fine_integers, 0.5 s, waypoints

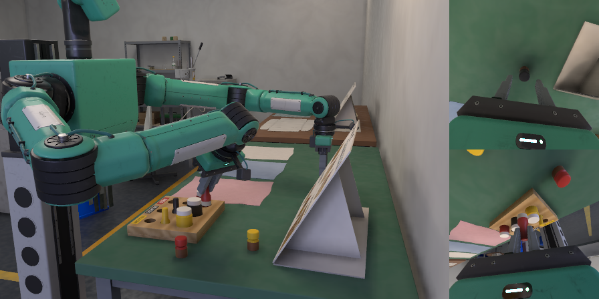R 477 -137 935, -47 31 -82, -55 -84 0, 15. L 731 296 878, 0 0 -100, -1 -100 0, 51. Base. Camera 803 -1066 1250, -28 94 -22, 96 28 -2
47653,-13682,93482,-27313,8111,8454,1473,73149,29564,87803,-31410,144,31,5063,0,0,0

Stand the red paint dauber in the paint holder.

36402,1859,91448,-29971,279,9313,1002,73147,29656,87737,-31410,144,32,6063,1,-5,-1
